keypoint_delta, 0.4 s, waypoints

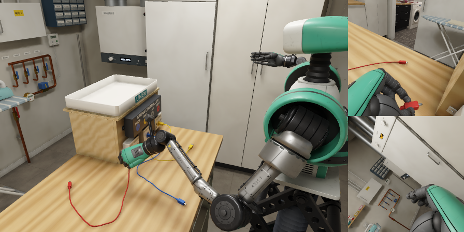R 453 258 1320, -100 2 -3, -3 2 100, 96, tips 15 -12 123, 21 106 124, 4 106 125, -13 107 122, -28 104 102. L -189 577 812, -37 74 56, 83 0 55, 0, tips 15 -36 124, 16 -58 125, 6 -44 64, -10 -41 57, -21 -40 52. Base. Camera 1540, 1 43 91, 100 -1 0

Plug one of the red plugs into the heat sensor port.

R500500500 L591503571455500469460500451t503474488i505525488m500499498r500498499l500499499
